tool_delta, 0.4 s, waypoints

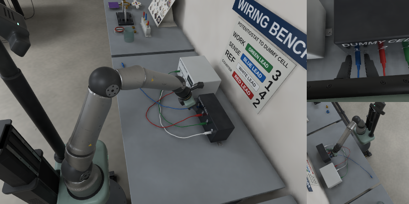R 270 736 643, 56 81 14, 23 1 -97, 27. Base. Camera 796, 5 74 67, 100 -7 0

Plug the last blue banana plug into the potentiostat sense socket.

R489471456500502500500 B500500500
